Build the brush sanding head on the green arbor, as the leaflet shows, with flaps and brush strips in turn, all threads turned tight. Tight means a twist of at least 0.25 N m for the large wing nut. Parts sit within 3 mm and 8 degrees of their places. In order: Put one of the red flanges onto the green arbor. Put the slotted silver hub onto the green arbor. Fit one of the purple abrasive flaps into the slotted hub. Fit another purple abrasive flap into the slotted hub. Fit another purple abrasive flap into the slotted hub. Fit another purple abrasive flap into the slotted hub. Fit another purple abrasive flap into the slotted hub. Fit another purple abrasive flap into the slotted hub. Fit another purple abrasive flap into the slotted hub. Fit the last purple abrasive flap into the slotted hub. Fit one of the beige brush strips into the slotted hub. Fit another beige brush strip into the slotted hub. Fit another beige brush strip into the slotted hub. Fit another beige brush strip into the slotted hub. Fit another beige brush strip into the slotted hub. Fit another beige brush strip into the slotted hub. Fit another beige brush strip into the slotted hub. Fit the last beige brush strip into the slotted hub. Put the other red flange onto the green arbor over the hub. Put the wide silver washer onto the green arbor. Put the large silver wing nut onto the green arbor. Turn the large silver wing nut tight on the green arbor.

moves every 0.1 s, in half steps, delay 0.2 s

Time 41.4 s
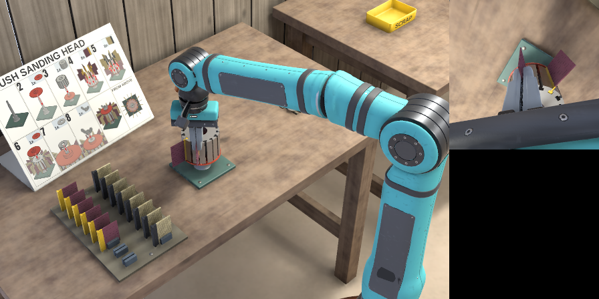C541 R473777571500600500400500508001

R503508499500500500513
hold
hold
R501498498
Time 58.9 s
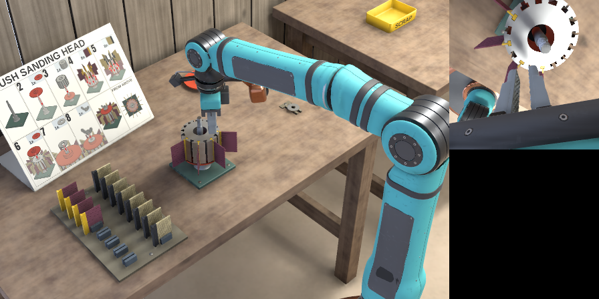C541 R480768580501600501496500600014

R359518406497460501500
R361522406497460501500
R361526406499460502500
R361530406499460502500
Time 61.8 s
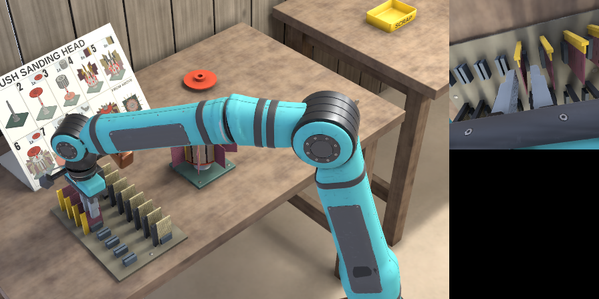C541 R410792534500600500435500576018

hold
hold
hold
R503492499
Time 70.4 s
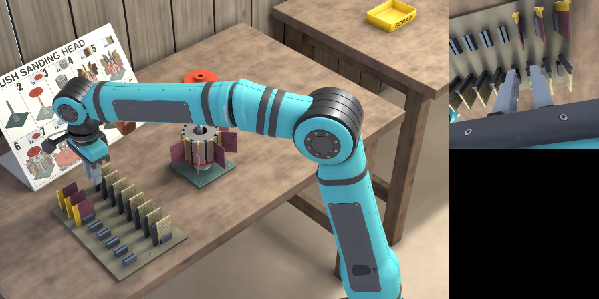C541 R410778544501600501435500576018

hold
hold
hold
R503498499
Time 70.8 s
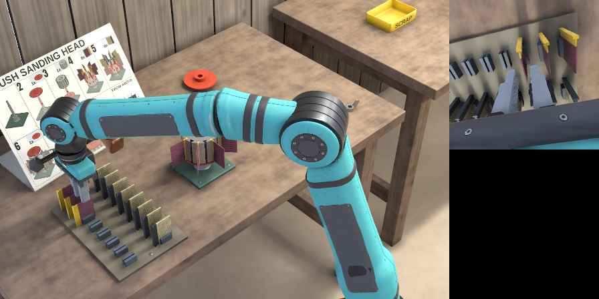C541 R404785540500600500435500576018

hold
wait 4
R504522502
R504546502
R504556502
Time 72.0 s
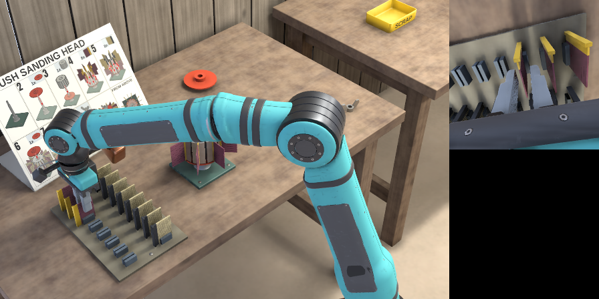C541 R404794541500600500435500576018

hold
hold
R503492499
R502468501
R506436502502498501500
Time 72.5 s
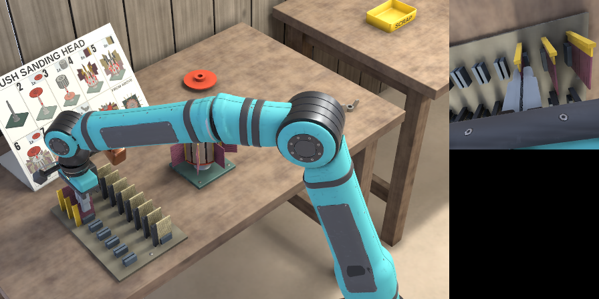C541 R404795540500600500436500577001

R519398516504490502500
R539376531506480500500
R567376558507470499500
R589390578509464499500
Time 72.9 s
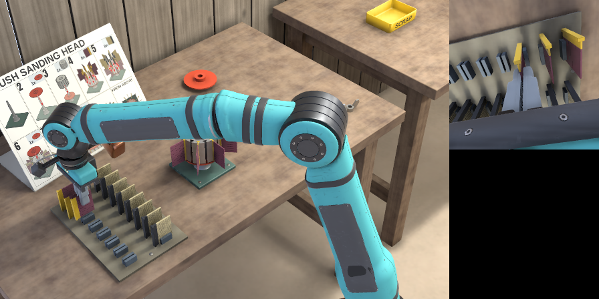C541 R405787541500600501435499576001

R607416593509462499500
R616432602511462500500
R623450606513464501500
R624458609513464501500
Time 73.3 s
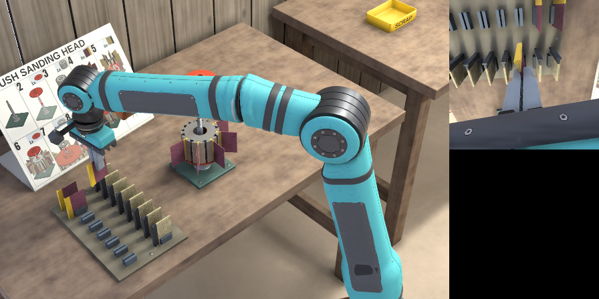C541 R417768552499600505422496562001

R626468610512464503500
R626474610512464503500
R627482612512464503500
R627486612512464503500
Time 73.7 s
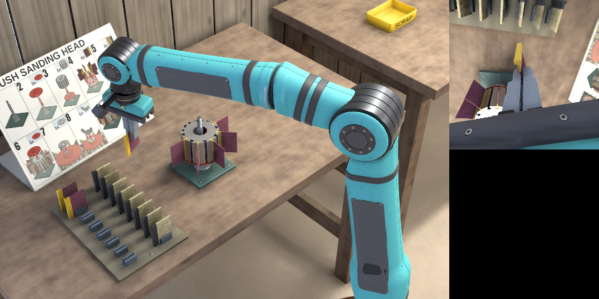C541 R437761570497599511410493544001

R627492612512464503500
R626496610511464505500
R617502600509468504500
R601506587507476503500
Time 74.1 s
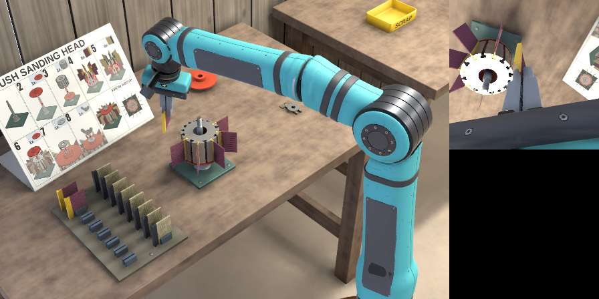C541 R458758589492599515403489523001

R570514561506486502500
R543516537
R519514516503498499500
hold
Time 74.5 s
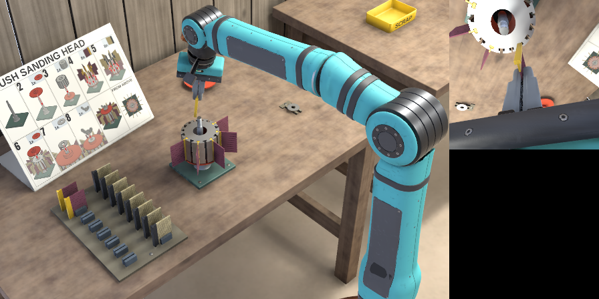C541 R475759604487598517401486507001

hold
hold
hold
hold
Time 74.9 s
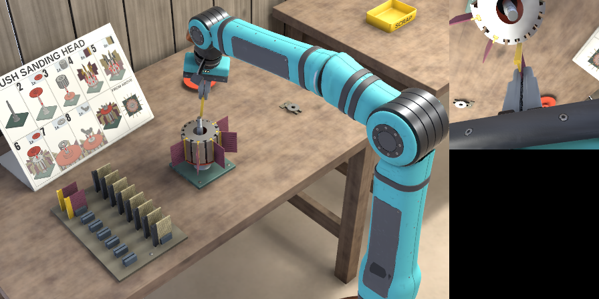C541 R477761606488598518401486506001

hold
R501498498
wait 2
R501512498
R503522497499502502500
R504522495498502499500
R504514495494502498500
R500508500485502489500
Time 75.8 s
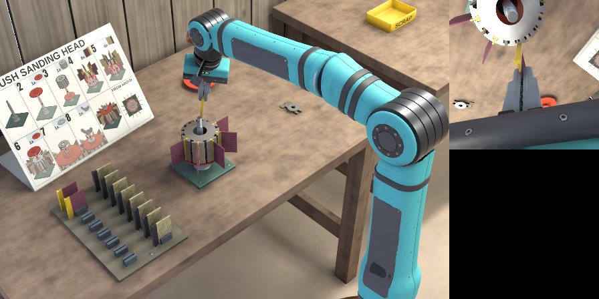C541 R477763606488598518401486507001

R498512506475500483500
R495512507476500484500
hold
hold
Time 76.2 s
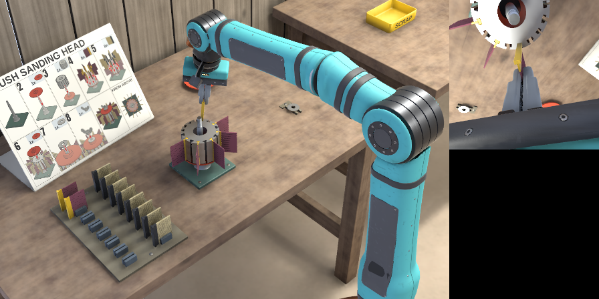C541 R477765606492599512401491509001

hold
hold
hold
R499518502493500495500
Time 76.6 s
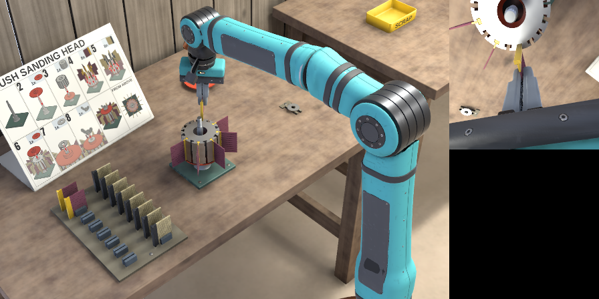C541 R477766606496600506400496509001

R498538504488498493500
R496564505488498493500
R497576501
R501568498
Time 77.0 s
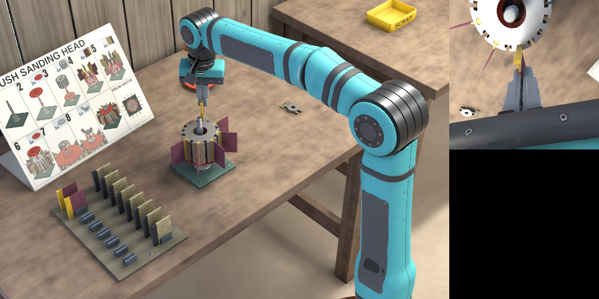C541 R477769607498600504400498509001

R501554498
R503530499
R501514498500498500513
hold
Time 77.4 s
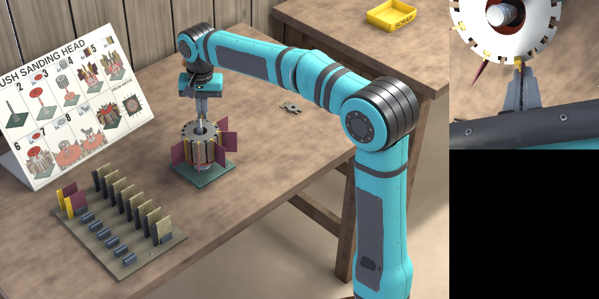C541 R476780607500600500400500508001

hold
hold
hold
hold
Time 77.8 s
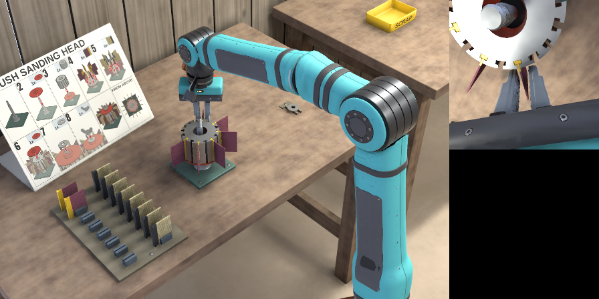C541 R476782607500600500400500507014

R503470499
R499444497500502500500
R486424488500506500500
R466424473500510500500
R433444447500520500500
R403464421500530500500
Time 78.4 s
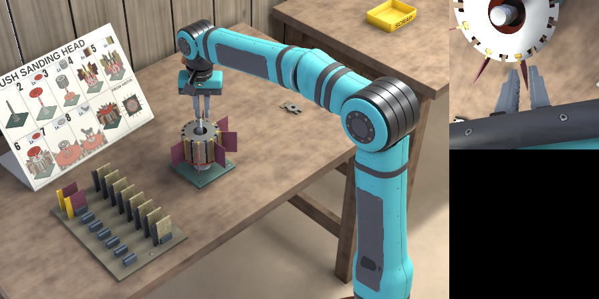C541 R476776607500600500400500508014

R379486405500536500500
R371500398500538500504
R369510397499540502500
R370518395499540502500
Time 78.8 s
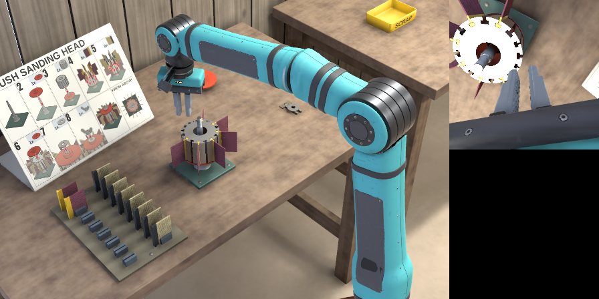C541 R462768596500600500403500523014

R369524397499540502500
R369526397499540502500
R369530397499540502500
R371532398499540502500
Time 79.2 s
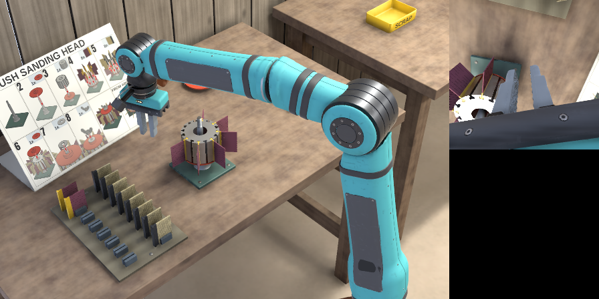C541 R440771579500600501410500544018

R370536399497538501500
R374536401497536501500
R384538409497532501500
R403536421499526502500
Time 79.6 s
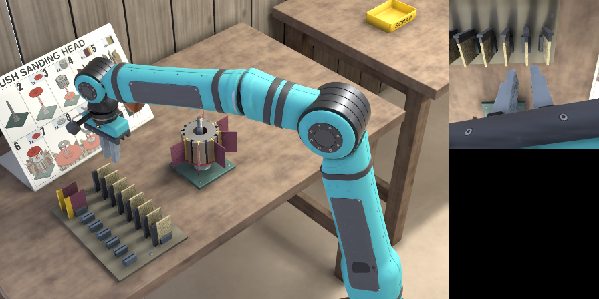C541 R418776562500600501423500564018

R431534446499516502500
R461528469
R484518487
hold
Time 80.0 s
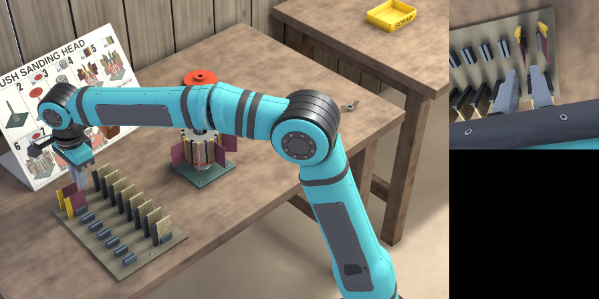C541 R402782550500600501433500575018

hold
R503498499
hold
hold
hold
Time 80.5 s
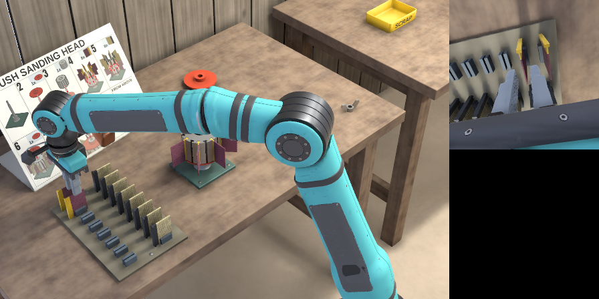C541 R398785547500600500435500576018

hold
R504496502
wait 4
R503522499500502500500
R503546499
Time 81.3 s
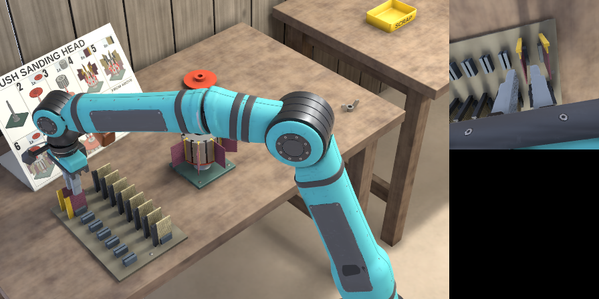C541 R398785547500600500435500576018

R503556499
R503544499
R504522500
R504508500500500500482
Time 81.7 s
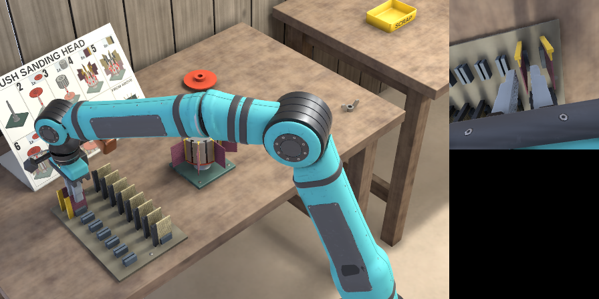C541 R398791547500600500435500576018

hold
hold
hold
R502492501
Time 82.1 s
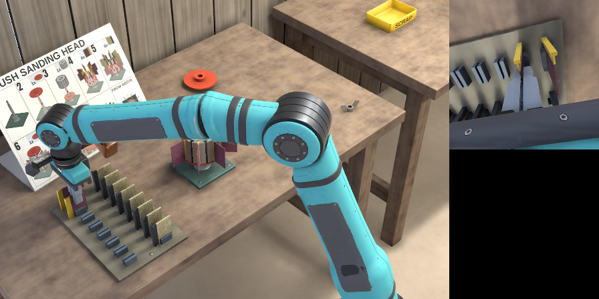C541 R398795547500600500435500576001

R502466501
R504434502500496500500
R519396512501478498500
R538372529502454494500
R568372551504434491500
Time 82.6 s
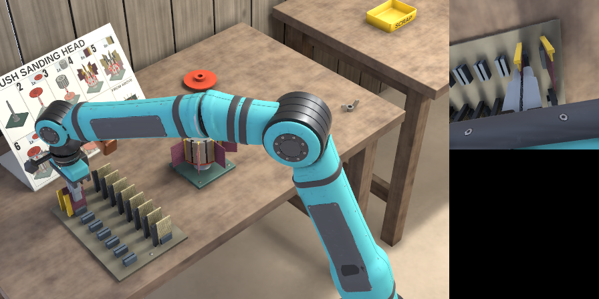C541 R398791547500600500435500576001

R592386572505422489500
R611412587505418489500
R622430598505416489500
R629446602508416490500
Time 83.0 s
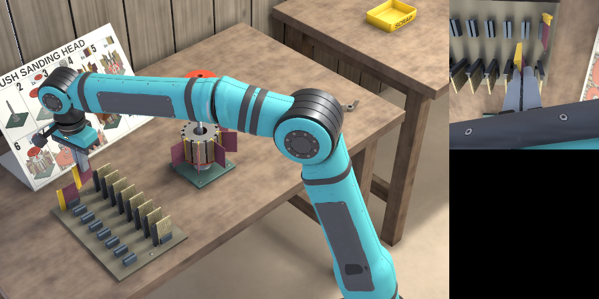C541 R407771554504600502415502552001

R630458605510416491500
R631470608512416492500
R633478608511416494500
R632486610511416494500
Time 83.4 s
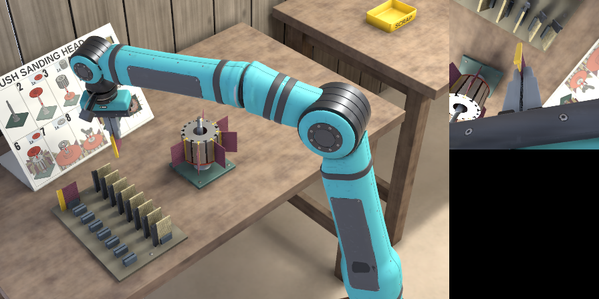C541 R427761571507599508400506506001

R631492608512418496500
R618498598512430498500
R601504585511444500500
R573512560507466499500
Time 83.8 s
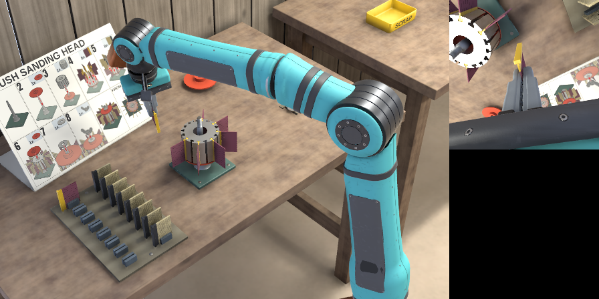C541 R449758589504598517409511459001

R546518536504482500500
R522514515
hold
hold
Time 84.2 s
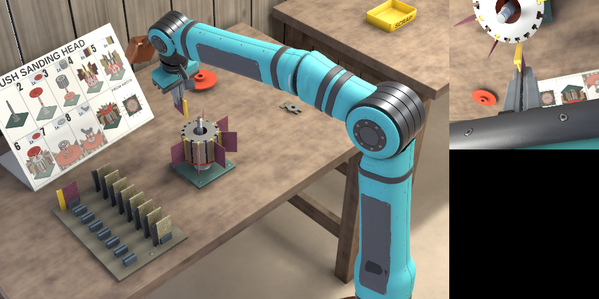C541 R462760601500598521423513438001

hold
hold
hold
R501498498
R501500498
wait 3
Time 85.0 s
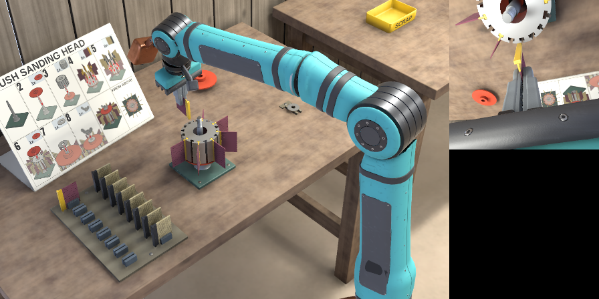C541 R463761601499598522423513438001

R501510498500498500500
R500520496
R500520494498496499500
R500512494494498500500
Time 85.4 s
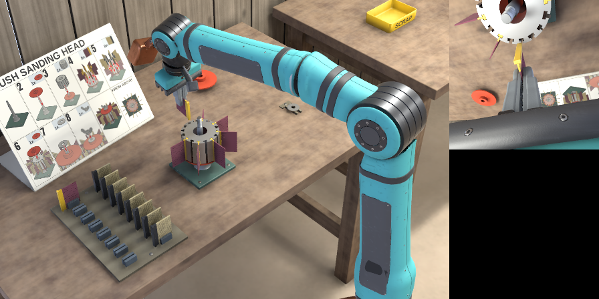C541 R463762601499598522423513437001

R500508500480498501500
R501512507470500500500
R501512509471500501500
hold
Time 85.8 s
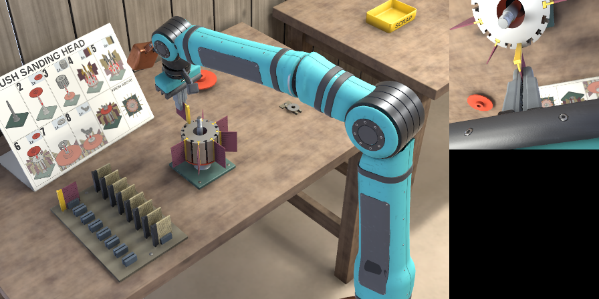C541 R463765601499599517424510436001

hold
hold
hold
R503516503492500499500
R502538505486500497500
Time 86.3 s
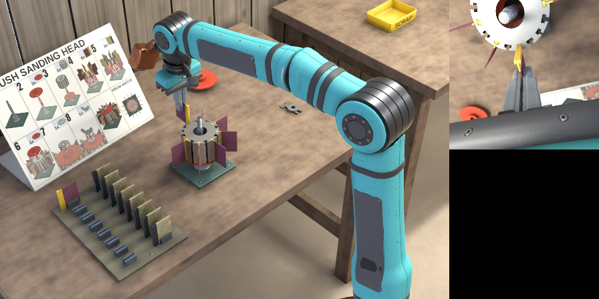C541 R463766602499600506424503435001

R504564506
R503576503492500499500
R503568499
R503552499
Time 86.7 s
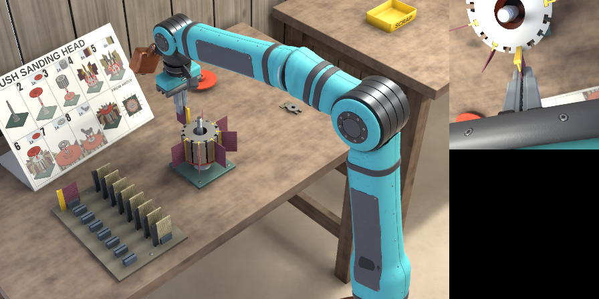C541 R463772603500600501424501435001

R501530498
R503514499500500500513
hold
hold
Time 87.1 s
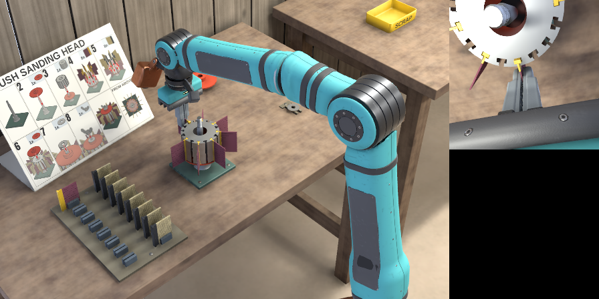C541 R463782603500600500424500435001

hold
hold
hold
hold
hold
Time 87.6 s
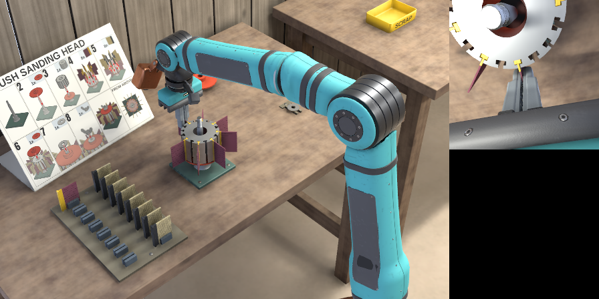C541 R463782603500600500424500435004

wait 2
R501470498
R499442497500502500500
R484418487500512500500
R464420472500526500500
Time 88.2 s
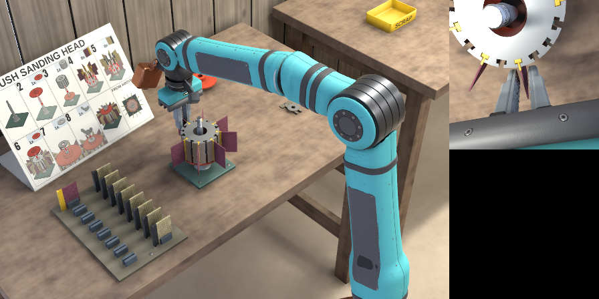C541 R463781603500600500424500435014

R427436446500550500500
R397456425500570500500
R373478409500584500500
R364496403500588500504
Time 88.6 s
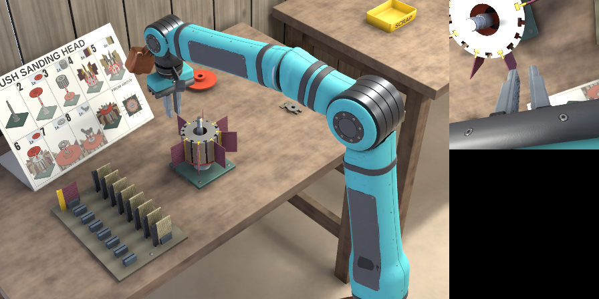C541 R458769599500600500417500445014

R361508402500588500500
R363516403500588500500
R363522403500590500500
R364528403499590502500
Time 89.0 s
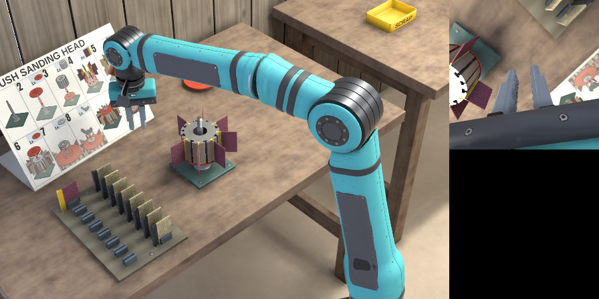C541 R433768582500600500400500497018

R366536404499588502500
R370544406499586502500
R381552415499578502500
R398556426499566502500
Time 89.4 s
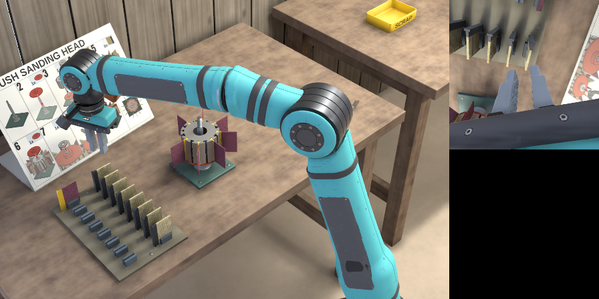C541 R410773566500600500412500547018

R432554450499544502500
R462546471
R487528490
hold
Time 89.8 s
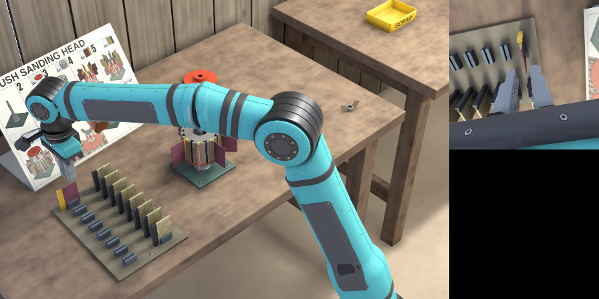C541 R393783555500600501434500575018

R503502499
R503498499500500500500
hold
hold
R504524500
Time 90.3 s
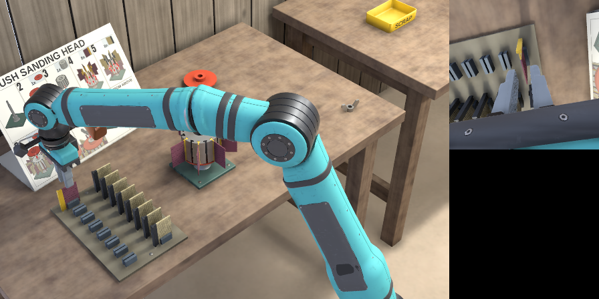C541 R392785554500600500435500576018

R504546500500502500500
R504556500
R502542501
R503520499
